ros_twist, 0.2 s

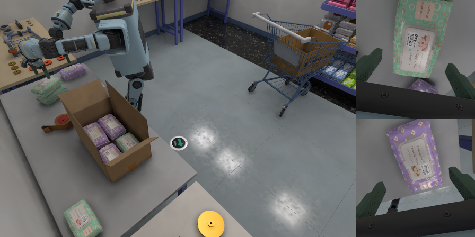R 475 -135 167, 0 0 -100, 51 -86 0, 110. L 565 133 204, 0 -1 -100, 85 -53 0, 110. Base. Camera -249 1498 1098, -7 -68 -73, -99 11 -1

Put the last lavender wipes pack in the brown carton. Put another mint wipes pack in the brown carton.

right_twist: {linear: {x: 0.001, y: 0.001, z: -0.183}, angular: {x: 0.00, y: 0.00, z: 0.00}}
right_gripper: {position: 0.110}
left_twist: {linear: {x: 0.010, y: -0.002, z: -0.126}, angular: {x: 0.00, y: 0.00, z: 0.00}}
left_gripper: {position: 0.110}
cmd_vel: {linear: {x: 0.000, y: 0.000}, angular: {z: 0.00}}
